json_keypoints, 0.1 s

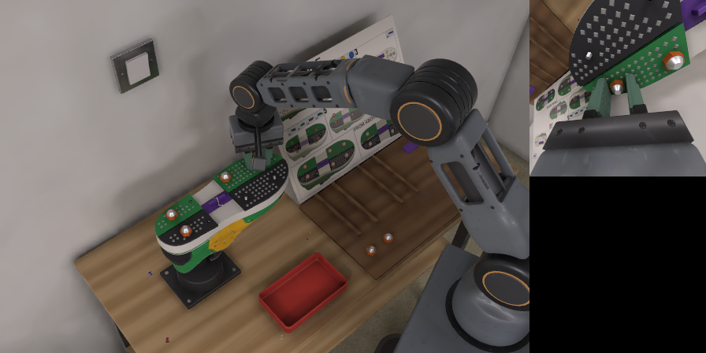R 577 -34 226, 0 0 -100, 70 72 1, 27. Camera 141 633 1118, 34 -54 -77, -85 -52 -1
{"arm": {"points": [576.5, -34.8, 346.3, 560.7, -50.9, 226.1, 593.4, -17.5, 226.5]}}

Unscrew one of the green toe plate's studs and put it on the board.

{"arm": {"points": [576.1, -34.2, 346.6, 554.7, -41.3, 226.4, 599.2, -27.0, 226.7]}}
